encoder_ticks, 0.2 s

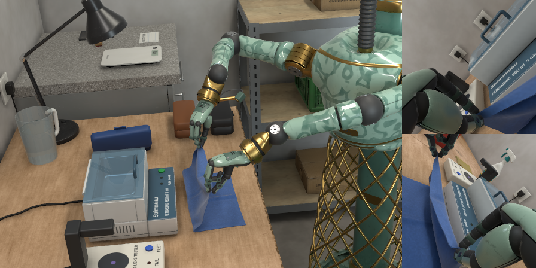R joints 144 83 35 121 -114 -45 41, 427 -283 110, 18 4 -98, 98 11 19, 0, tips 13 33 103, 14 46 104, 6 37 55. L joints 97 -8 65 47 62 23 -127, 575 -115 110, 39 -18 -90, -74 53 -42, 0, tips 13 -33 104, 14 -46 105, 6 -37 55. Torso joints 569. Camera 1432 664 867, -65 -60 -47, -66 75 -6
3691,2990,2441,3419,751,1539,2514,0,13,33,103,14,46,104,6,37,55,3147,1952,2793,2588,2754,2311,605,0,13,-33,104,14,-46,105,6,-37,55,569

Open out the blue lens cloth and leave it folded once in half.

3667,3067,2412,3454,724,1615,2399,0,13,36,102,14,43,103,6,38,55,3144,1962,2784,2604,2871,2346,494,0,13,-38,103,14,-41,103,6,-37,55,569
